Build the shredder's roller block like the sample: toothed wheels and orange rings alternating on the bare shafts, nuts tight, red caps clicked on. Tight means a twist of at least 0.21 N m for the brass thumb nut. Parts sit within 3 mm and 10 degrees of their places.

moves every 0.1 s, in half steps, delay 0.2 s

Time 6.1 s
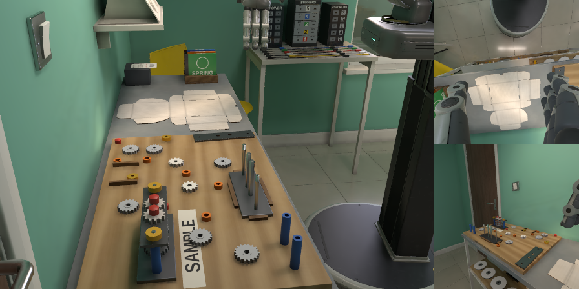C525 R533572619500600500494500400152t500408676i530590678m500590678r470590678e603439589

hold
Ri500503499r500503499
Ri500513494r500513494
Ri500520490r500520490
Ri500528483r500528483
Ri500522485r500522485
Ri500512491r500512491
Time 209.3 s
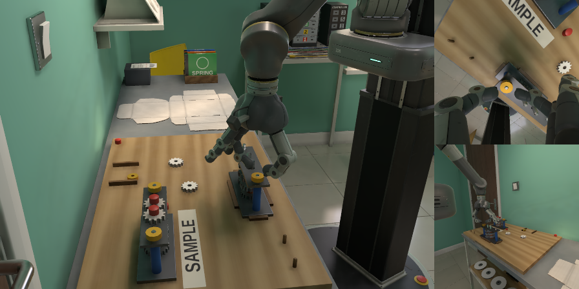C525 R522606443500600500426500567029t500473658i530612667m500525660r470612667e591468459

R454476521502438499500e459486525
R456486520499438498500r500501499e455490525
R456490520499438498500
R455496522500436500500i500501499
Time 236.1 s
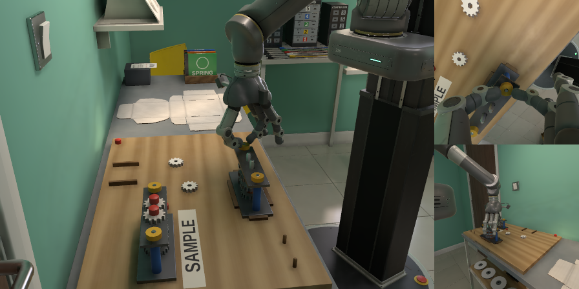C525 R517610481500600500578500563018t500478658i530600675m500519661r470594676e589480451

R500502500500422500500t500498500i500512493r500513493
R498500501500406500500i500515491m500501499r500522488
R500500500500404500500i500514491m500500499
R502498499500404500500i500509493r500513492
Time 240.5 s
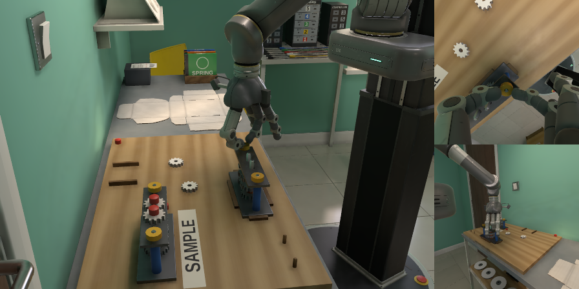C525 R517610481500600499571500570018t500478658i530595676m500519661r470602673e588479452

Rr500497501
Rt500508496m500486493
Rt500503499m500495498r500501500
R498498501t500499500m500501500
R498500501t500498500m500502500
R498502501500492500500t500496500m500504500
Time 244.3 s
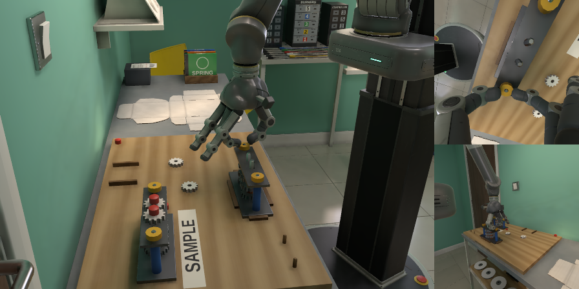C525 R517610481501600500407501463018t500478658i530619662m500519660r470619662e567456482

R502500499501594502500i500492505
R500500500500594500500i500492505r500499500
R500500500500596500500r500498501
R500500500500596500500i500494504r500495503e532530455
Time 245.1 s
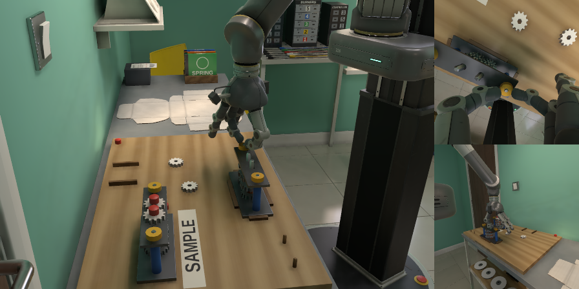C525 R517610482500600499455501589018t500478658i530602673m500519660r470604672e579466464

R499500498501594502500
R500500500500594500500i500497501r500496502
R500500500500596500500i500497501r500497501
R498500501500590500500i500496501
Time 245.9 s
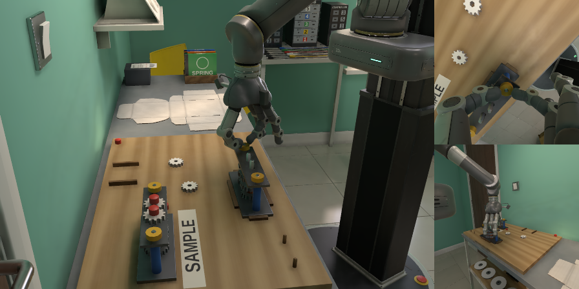C525 R517610481500600500577500564018t500478658i530595676m500519661r470595676e589480451

hold
Rt500508495i500499501m500486493
R498498501t500503499i500500501m500495498
R498500501t500499500i500500499m500501500
R498502501500492500500t500498500i500500499m500502500
R498502501500456500500t500496500m500504500e489488509
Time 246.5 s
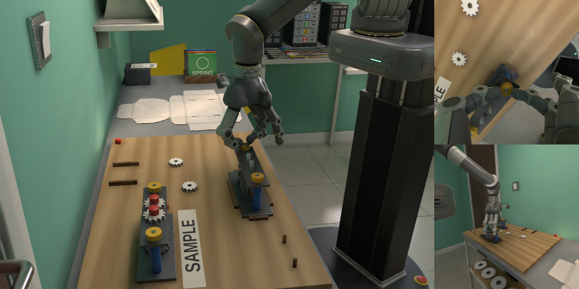C525 R517610481500600500578500563018t500478658i530595676m500519661r470595676e589480451

R500500500500418500500i500501500
R501500502500402500500t500498500i500511495r500513493
R501500502500400500500i500520489r500520489
R500500500500402500500
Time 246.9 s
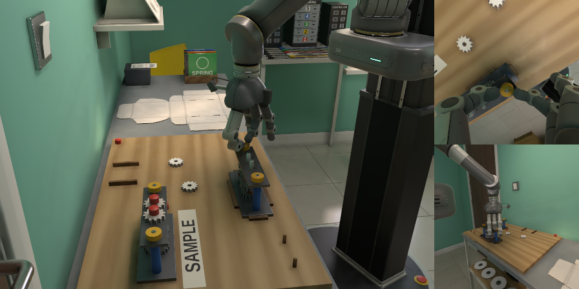C525 R517610481500600500545500589024t500475658i530596675m500523661r470595676e587477453

R500498500500402500500i500514490m500499499r500514490
R500498500500400500500i500511492r500511491
R502500499500400500500r500509493
R500500500500402500500i500505496e475474534
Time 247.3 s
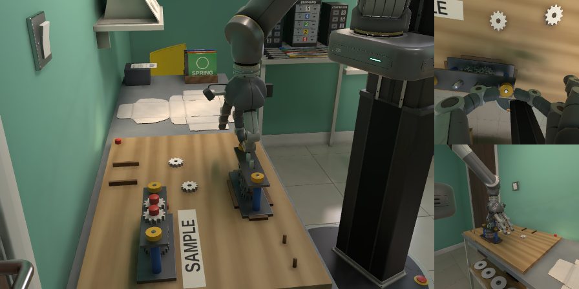C525 R517610482500600500470500596024t500475658i530616663m500523660r470616664e581468461

R500500500502402499500i500503498r500503498
R500500500502400499500r500501499
R500498500500400500500
R501500502499402498500
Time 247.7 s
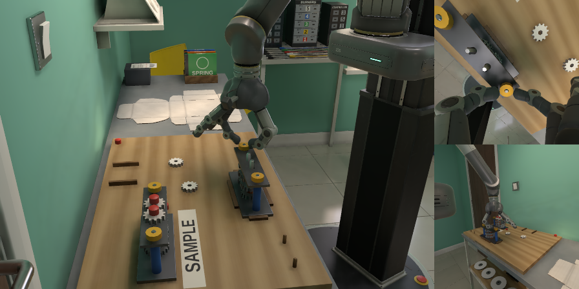C525 R517610481500600500412500548024t500475658i530624657m500522660r470624657e575462469

R501500502499402498500
R500500500500402500500
R500500500500402500500
R500498500500402500500e480490534
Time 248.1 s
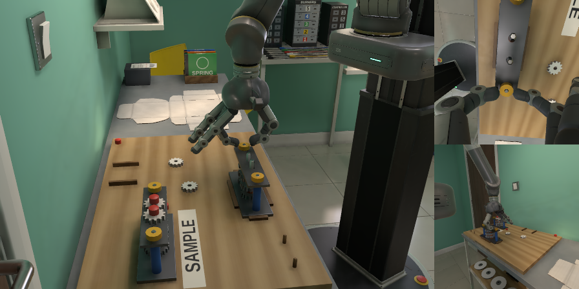C525 R517610481500600500404500473024t500475658i530625657m500522660r470624657e568457479

R500498500500410500500
R500500500500446500500
R500500500500482500500
R500500500
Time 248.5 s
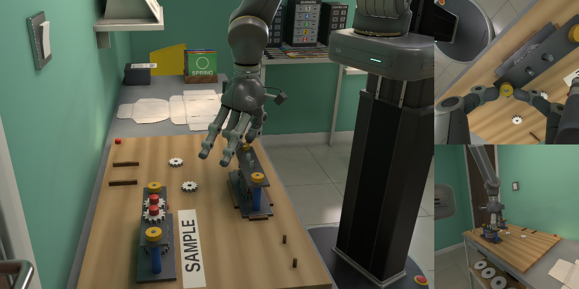C525 R517610481500600500444500417024t500475658i530625657m500522660r470624657e564454487

hold
Rt500504500m500496500
R501500502500506500500t500505500m500495500
R500500500500508500500t500505500m500495500
R500500500500510500500t500499500m500499500
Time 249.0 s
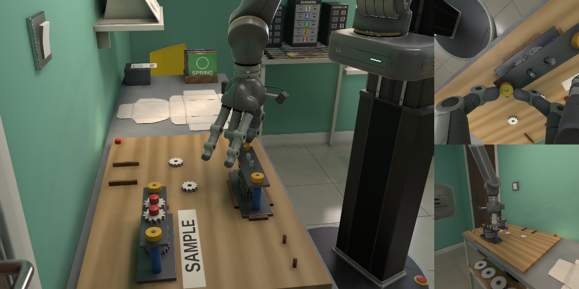C525 R517610481500600500446500416023t500475658i530625657m500522660r470624657e563454488

R500502500499520498500t500504497i500498501m500492496r500497503
R500502500499550498500t500508494i500495504m500485491r500493506
R500500500500580500500t500512493i500493506m500480488r500493506
R500500500501592502500i500492506r500492506e528512459
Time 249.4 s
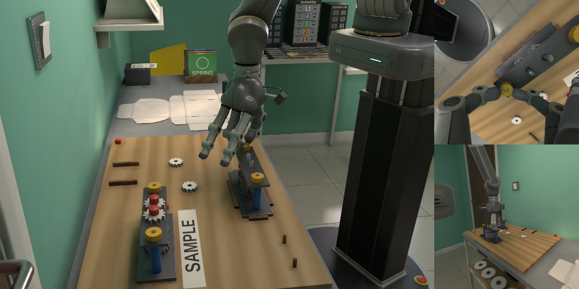C525 R517610481500600500438500421019t500477658i530624658m500520660r470624657e564454487

R502498499500594500500t500512494i500492506m500480489r500492506
R502498499500594500500i500492506r500492506
R500500500500596500500i500492505r500492505
R500500500500596500500i500492505r500492505e529522457
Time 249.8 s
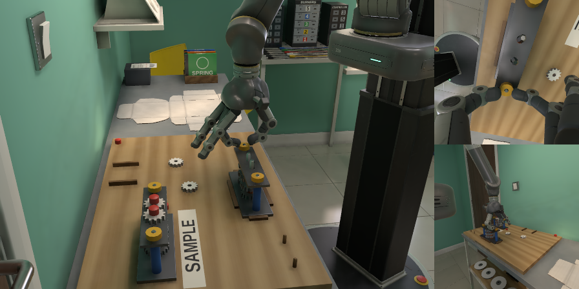C525 R517610482500600500403500476018t500478658i530615665m500519660r470615665e568457480

R500500500500590500500i500492505r500492505
R500500500501556502500i500492505r500492505
Rt500513492i500492505m500479488r500493504
hold
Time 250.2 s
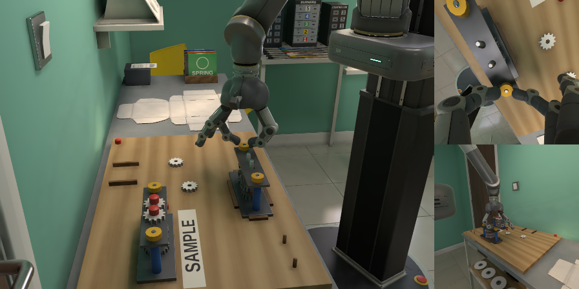C525 R517610481501600500411501545019t500477659i530606671m500520661r470605671e574461471

hold
R501500502500530500500i500499500
R501500502500554500500
R500500500500540500500
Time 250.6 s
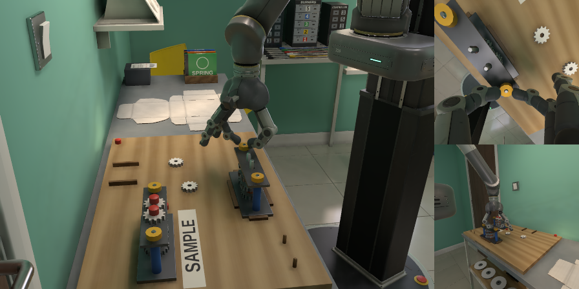C525 R517610481500600500415500552019t500477659i530598676m500520661r470599675e575461470

R499500498i500498500r500499500
hold
R500500500500500500500
Rt500510495i500499500m500485492r500499500
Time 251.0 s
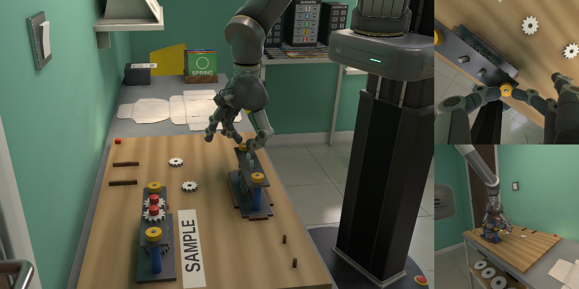C525 R517610482500600500431500573018t500478659i530597675m500519661r470598675e577463468

Rt500503498i500501500m500494497
R500498500t500499500m500501500r500501500
Rt500498500m500502500r500501500
Rt500496500m500504500
Rt500493500i500506497m500507500r500506497
R500498500t500491500i500516491m500509500r500516490
R500484500t500494500i500517490r500516490
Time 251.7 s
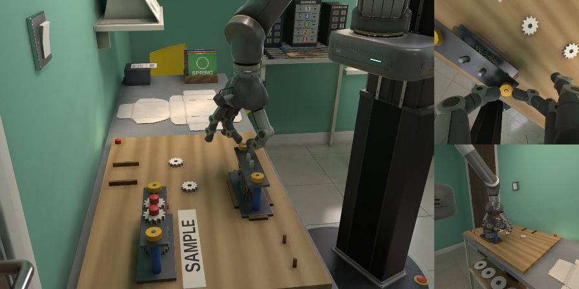C525 R517610481500600500431500573021t500476658i530596676m500521661r470598675e577463468

R498472501500498500500i500516489r500516489
R482470508500490500500t500499500i500514490r500513490
R461478517500480500500i500511492r500510492
R437500526500468500500
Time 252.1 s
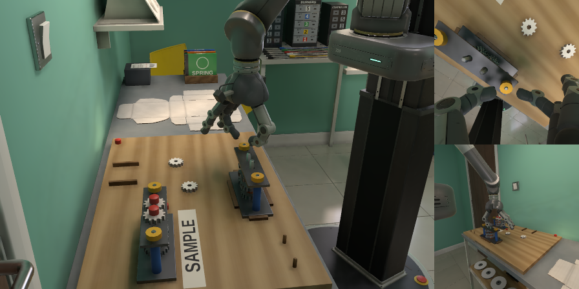C525 R517607481500600500431500572037t500469658i530613666m500529661r470614665e578461469

R419520531500456500500i500502498
R412534535500452500500
R412540535500454500500i500501499r500501499e414544522
R416546535500454500500e417550523
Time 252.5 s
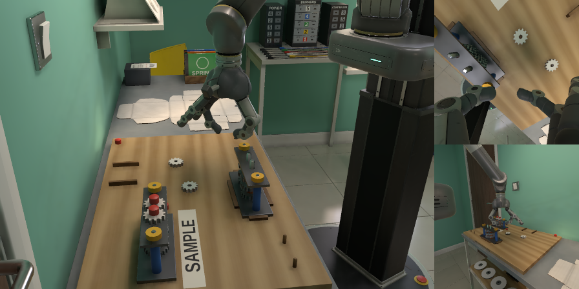C525 R504606487500600500416500554038t500468658i530624658m500530661r470624658e568463473

R417550532500456500500
R419550531498458501500
R427548529499460503500
R445540524499470503500
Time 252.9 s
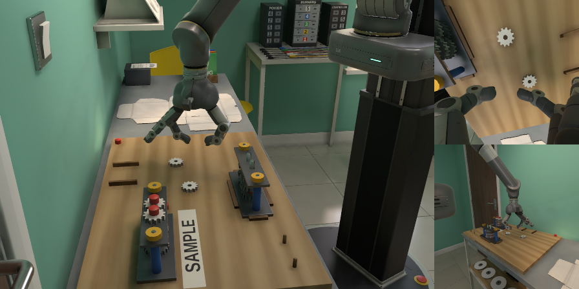C525 R485616494501600501402501521038t500468658i530624657m500530661r470624657e549474479

R464530513499480503500
R482514505
hold
hold
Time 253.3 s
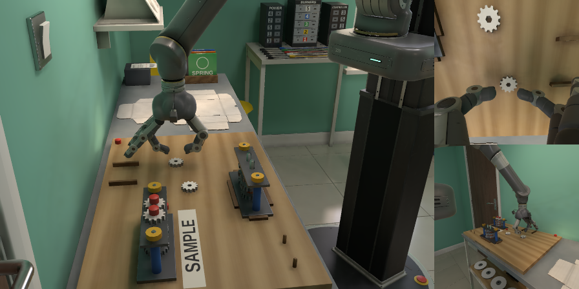C525 R473625499501600500400501497038t500468658i530624657m500530661r470625657e537483485

hold
R500514500
R500528500
R500530500
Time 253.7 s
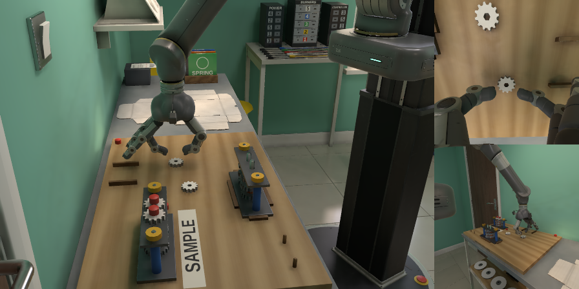C525 R472626499500600500400500496038t500468658i530624657m500530661r470625657e537483485

R500526500
R500514500
R500504500
hold
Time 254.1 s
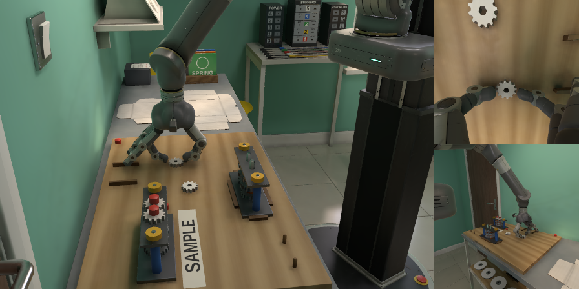C525 R472632499500600500400500496038t500468658i530624657m500530661r470625657e535487485

hold
Rt500505500m500495500
hold
Rt500505500m500494500
Rt500503500m500494500
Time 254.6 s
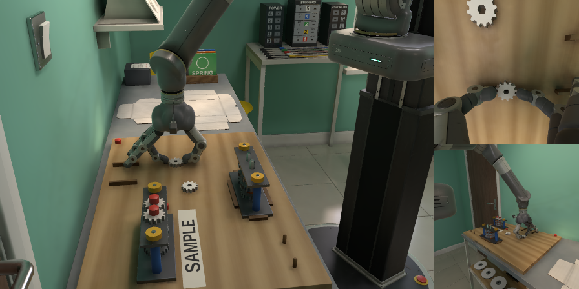C525 R472632499500600500400500496034t500470658i530624657m500528661r470625657e534488485

Rt500499499m500498498
Rt500501498i500497503m500495497r500496503
Ri500494505r500494505
R500498500t500503499m500495499r500494505
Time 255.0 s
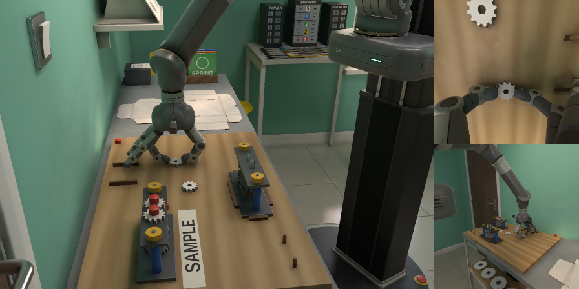C525 R472632499500600500400500496028t500472658i530624657m500524660r470624657e535488485

R500492500r500495504
R500478500t500504499i500494504m500494499r500494505
R503462498t500505498i500492505m500493497r500493505
R519442485500498500500t500506498i500492506m500492497r500492505
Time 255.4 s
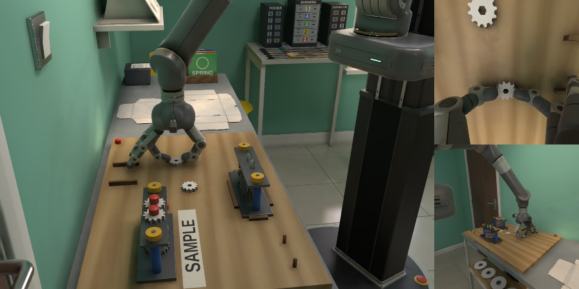C525 R472631499500600500400500496027t500472658i530618662m500523660r470618663e535487485

R537432468t500507497i500493505m500491496r500492505e550444479
R552434453i500493505m500490496r500493505e563444470
R563444445501498497500t500508497i500493504m500489495r500494504
R569454439i500494503m500488495r500492504
